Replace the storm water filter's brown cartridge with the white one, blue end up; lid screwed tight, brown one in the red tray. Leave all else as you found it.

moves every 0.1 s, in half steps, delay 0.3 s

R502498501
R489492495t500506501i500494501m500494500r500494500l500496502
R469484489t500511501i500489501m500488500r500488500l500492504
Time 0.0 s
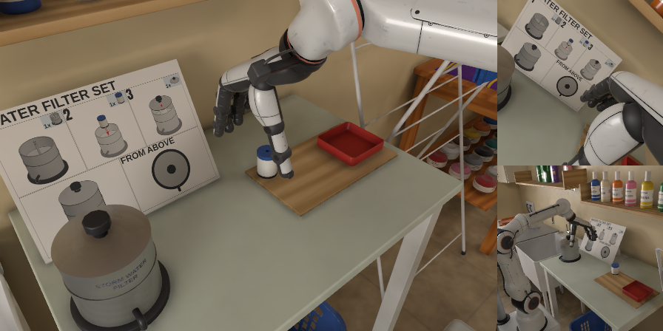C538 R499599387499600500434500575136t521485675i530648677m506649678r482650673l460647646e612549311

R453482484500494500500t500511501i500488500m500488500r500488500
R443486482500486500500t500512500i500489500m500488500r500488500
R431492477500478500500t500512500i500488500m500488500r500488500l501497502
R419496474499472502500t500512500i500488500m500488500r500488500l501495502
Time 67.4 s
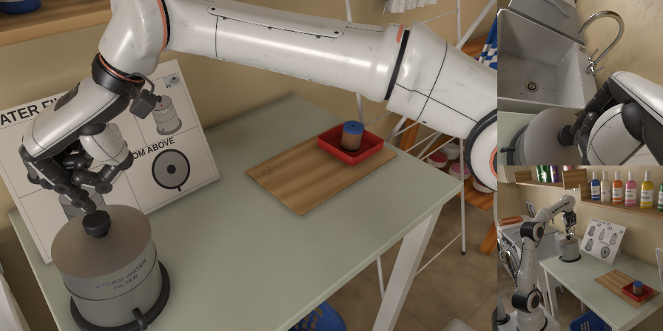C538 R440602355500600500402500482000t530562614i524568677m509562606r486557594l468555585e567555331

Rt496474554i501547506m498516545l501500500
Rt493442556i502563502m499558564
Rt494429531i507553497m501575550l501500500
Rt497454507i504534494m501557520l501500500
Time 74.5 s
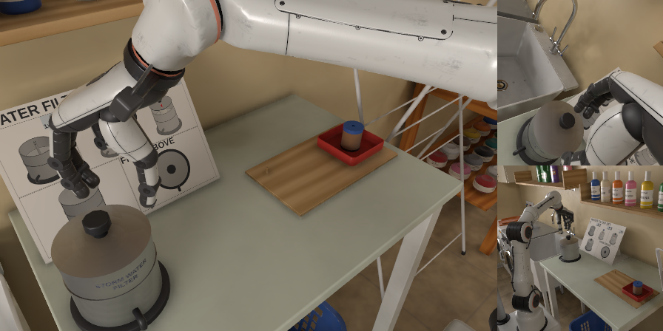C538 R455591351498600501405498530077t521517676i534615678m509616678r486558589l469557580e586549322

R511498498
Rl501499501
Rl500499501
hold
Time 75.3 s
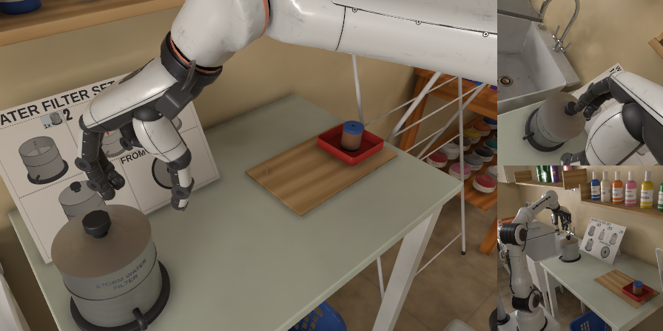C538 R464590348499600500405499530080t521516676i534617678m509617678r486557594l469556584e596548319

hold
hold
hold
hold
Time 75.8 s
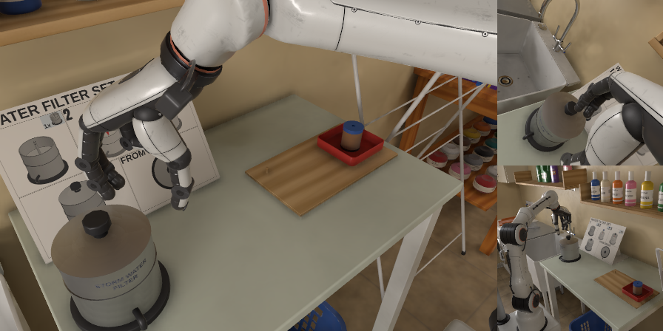C538 R464590348499600500405499530080t521516676i534617678m509617678r486557594l469556584e596548319

done
